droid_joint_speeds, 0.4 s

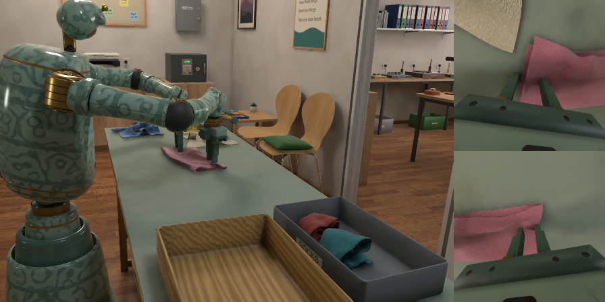R joints 90 26 -83 85 115 -109 74, 557 -117 41, 0 2 -100, 33 -94 -2, 22. L joints 95 37 -96 105 110 -91 95, 490 129 15, 1 -10 -99, 0 -99 10, 43. Torso joints 247. Base. Camera 148 -1454 469, 32 91 -28, 95 -32 2

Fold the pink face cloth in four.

[0.02, -0.03, 0.15, -0.08, 0.12, -0.23, -0.57, 0.73, 0.00, 0.00, 0.00, 0.00, 0.00, 0.00, 0.00, 0.60, 0.001, 0.000, 0.000, 0.000]
